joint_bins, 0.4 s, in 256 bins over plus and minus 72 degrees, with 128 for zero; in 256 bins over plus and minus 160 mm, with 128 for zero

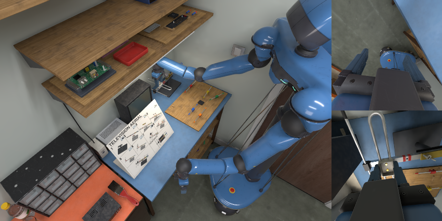R joints 25 50 55 0 -105 11, 639 -476 166, 0 0 -100, -59 -81 0, 35. L joints 6 17 96 0 -113 -6, 528 260 76, 0 0 -100, 0 -100 0, 94. Torso joints 683. Base. Camera 591 642 1196, 1 -63 -77, -100 4 -4

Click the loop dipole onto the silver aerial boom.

128 128 126 128 130 128 0 128 128 128 128 128 128 255 128 128 128 128
